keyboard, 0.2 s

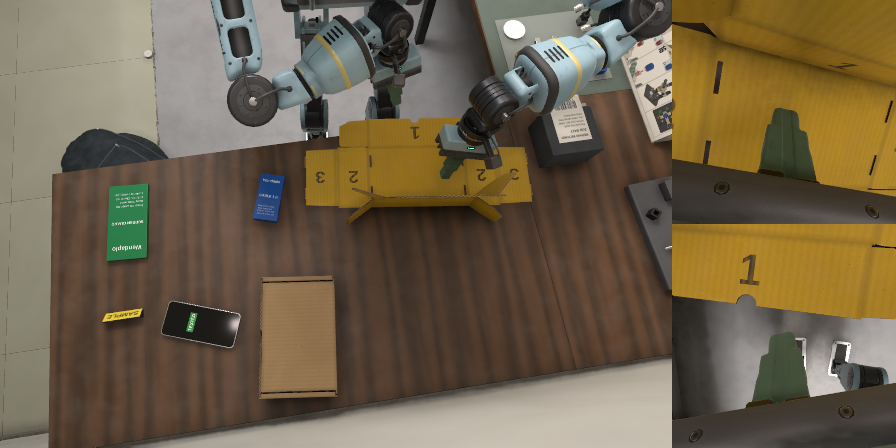R 149 950 565, 18 95 -24, -93 8 -35, 0. L 256 952 381, -22 92 -31, -97 -24 -1, 0. Base. Camera 1008, 1 96 26, 100 -1 0

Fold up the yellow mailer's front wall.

R> d2 f12 w1 L> a1 f25 s6
